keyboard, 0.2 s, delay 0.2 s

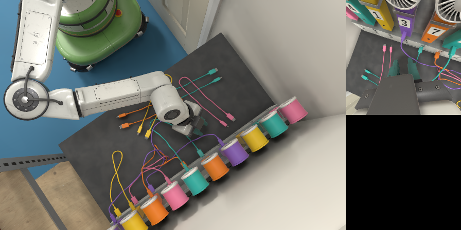R 93 975 55, 47 86 -23, -44 0 -90, 26. Base. Camera 1124, 0 100 10, 100 0 0

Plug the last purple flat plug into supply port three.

> a15 f17 w8 q8
